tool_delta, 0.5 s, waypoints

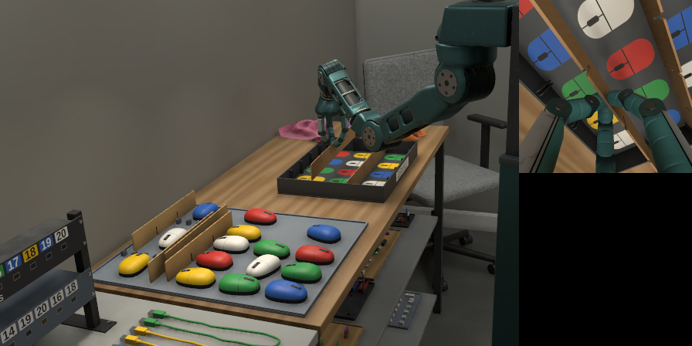R 188 601 2004, 4 100 -1, 8 -2 -100, 0, tips 0 -7 151, 9 5 153, -6 3 151. Base. Camera 701, -2 32 95, 100 7 0

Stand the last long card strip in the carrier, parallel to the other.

R499501508500500500520t500519488i472483478m524486481 B500500500
